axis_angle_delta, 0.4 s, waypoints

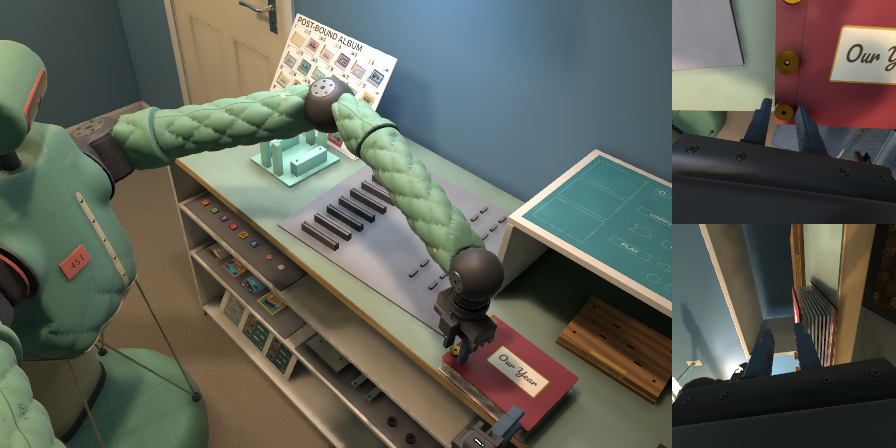R 1029 -173 880, 58 81 1, 9 -5 -99, 26. L 926 -46 876, -1 0 -100, 67 -74 0, 30. Base. Camera 822 -704 1758, -14 73 -67, 98 20 1

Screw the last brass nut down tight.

right position: 0.0 0.0 0.0; rotation: -0.59 -0.80 -0.05 0.5; gripper: 2.6
left position: 0.0 0.0 0.1; rotation: 0.01 0.00 1.00 50.3
base: 0.0 0.0 0.0
